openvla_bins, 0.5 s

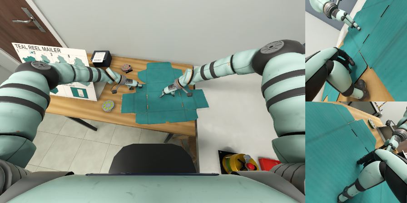R 96 -35 676, -1 42 91, -100 6 -4, 55, tips 12 -7 104, 12 85 105, 5 37 62. L -111 -89 715, 19 32 93, -98 13 15, 25, tips 13 -13 90, 13 -65 91, 5 -37 63. Base. Head 0 53. Camera 580, 0 -50 -87

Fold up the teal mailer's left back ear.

128 128 128 128 128 128 171 130 129 128 130 130 127 128 128 128 128 127 129 128 128 128 79 128 128 128 128 128 128 128 128 128 128 128 128 128 128
